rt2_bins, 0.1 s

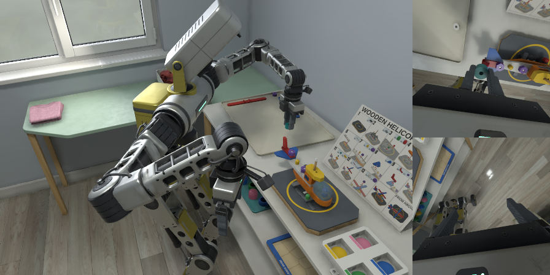R 330 -399 340, 0 0 -100, 0 -100 0, 110. L 396 243 210, -1 1 -100, 61 -79 -1, 27. Base. Camera 476 -904 917, -30 77 -57, 94 34 -4

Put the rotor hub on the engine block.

0 128 128 128 128 128 128 0 137 113 132 128 128 129 255 128 128 128
